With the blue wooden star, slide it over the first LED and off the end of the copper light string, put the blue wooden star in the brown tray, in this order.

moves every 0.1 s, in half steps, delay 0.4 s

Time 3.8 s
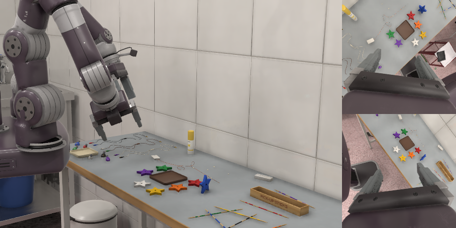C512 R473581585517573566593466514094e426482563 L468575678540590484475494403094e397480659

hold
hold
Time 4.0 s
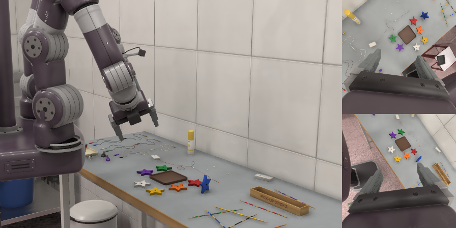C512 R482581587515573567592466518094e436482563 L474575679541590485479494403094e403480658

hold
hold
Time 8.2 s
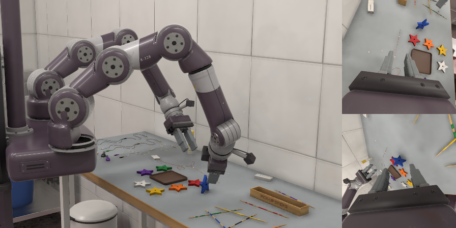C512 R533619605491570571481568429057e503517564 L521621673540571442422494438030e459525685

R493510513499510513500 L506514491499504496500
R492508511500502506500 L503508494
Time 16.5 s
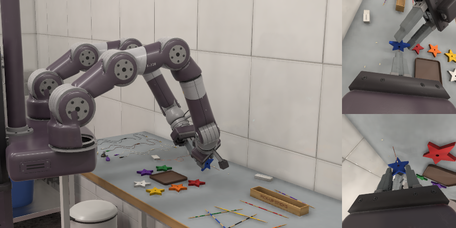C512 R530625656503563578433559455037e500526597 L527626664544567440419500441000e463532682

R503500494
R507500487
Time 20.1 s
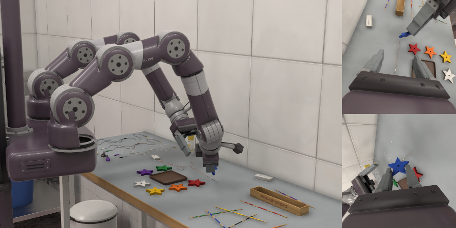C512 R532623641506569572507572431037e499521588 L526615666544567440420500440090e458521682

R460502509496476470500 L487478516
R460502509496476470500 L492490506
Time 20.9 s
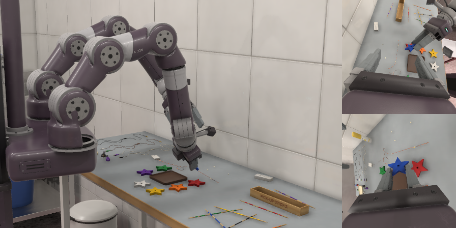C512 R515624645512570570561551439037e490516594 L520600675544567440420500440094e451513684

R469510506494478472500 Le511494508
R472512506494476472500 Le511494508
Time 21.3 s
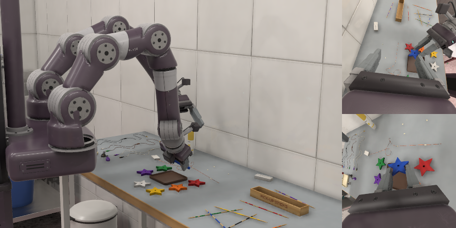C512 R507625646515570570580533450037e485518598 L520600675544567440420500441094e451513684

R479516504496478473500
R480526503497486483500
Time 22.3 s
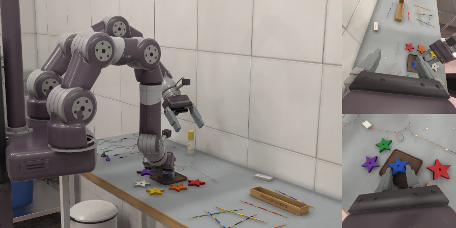C512 R497636649520568570596500473037e480528603 L520600675544567440420500441094e451513684

hold
R499498499500500500514
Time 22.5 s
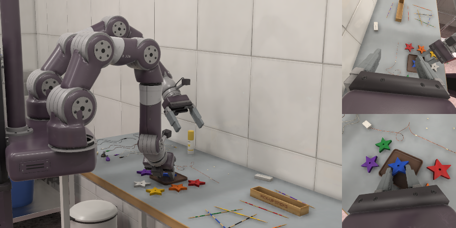C512 R497636649519568570596500473037e480528602 L520600675544567440420500440094e451513684

R499498499500500500513
hold
hold
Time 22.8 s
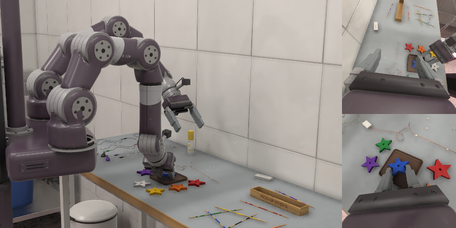C512 R497636649519568570596500473037e480528603 L520600675544567440420500440094e451513684

hold
R499486496
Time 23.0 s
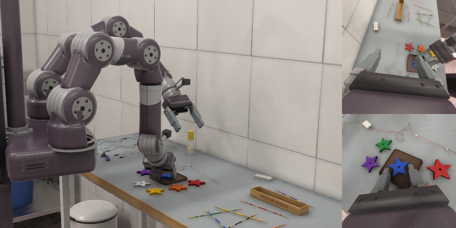C512 R497636649519568570596500473050e480528603 L520600675544567440420500440094e451513684

R497470492500500500516e484476479 Le503502503
R494450483
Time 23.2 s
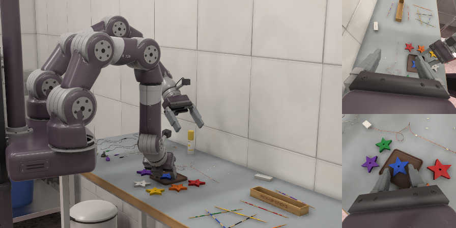C512 R497636649519568570596500473050e480528603 L520600675544567440420500440094e451513684

R491432475500500500518
R490422468
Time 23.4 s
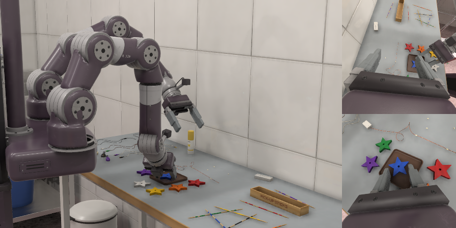C512 R497635649519568570596500473050e480527602 L520600675544567440420500441094e451513684

R491420463500500500512
R488426460
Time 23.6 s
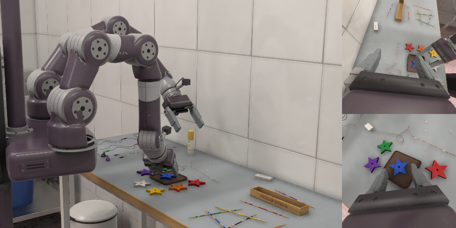C512 R497630647520568570596500473066e477522599 L520600675544567440420500441094e451513684

R487432462
R491448472
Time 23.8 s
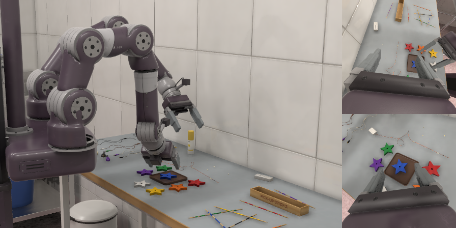C512 R496621644520568570596500473082e473514594 L520600675544567440420500441094e451513684

R496468482
R497484492
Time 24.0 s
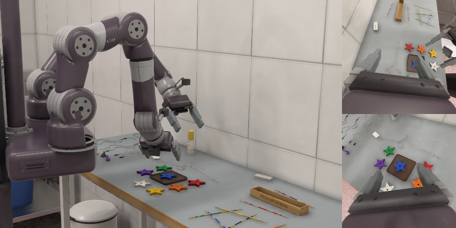C512 R494613639520568570596500473094e469506588 L520600675544567440420500441094e451513684

hold
hold
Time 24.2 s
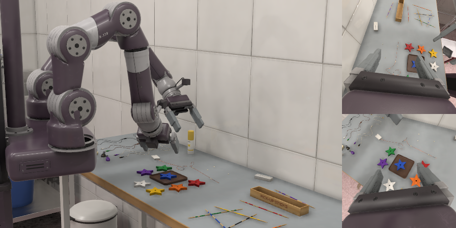C512 R493607636520568570596500473094e465501584 L520600675544567440420500441094e451513684

hold
hold
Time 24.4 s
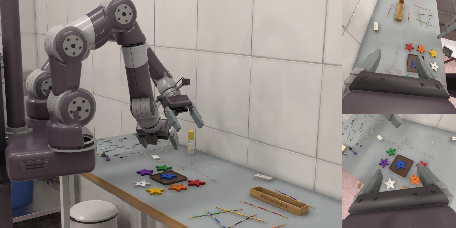C512 R493605635520568570596500473094e464499583 L520600675544567440420500441094e451513684

hold
hold
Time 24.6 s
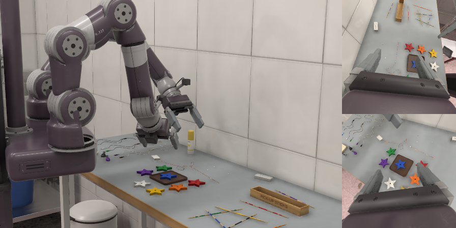C512 R493605635520568570596500473094e464499583 L520600675544567440420500441094e451513684

hold
hold
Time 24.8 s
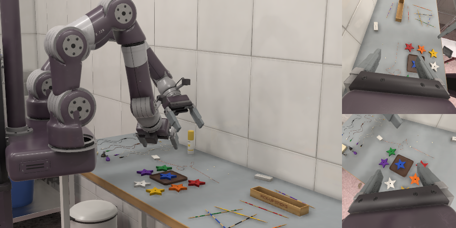C512 R493605635520568570596500473094e464499583 L520600675544567440420500440094e451513684

hold
hold
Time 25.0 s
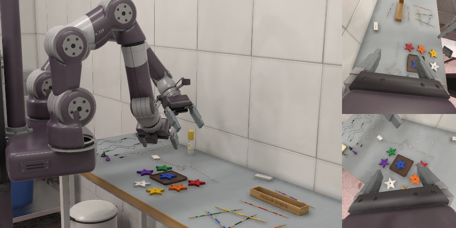C512 R493605635520568570596500473094e464499583 L520600675544567440420500440094e451513684

hold
hold
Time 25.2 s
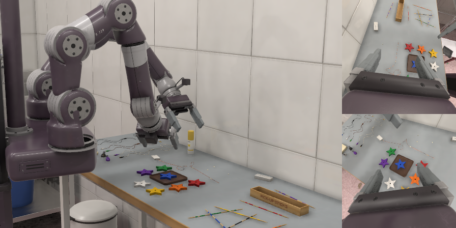C512 R493605635520568570596500473094e464499583 L520600675544567440420500440094e451513684

done
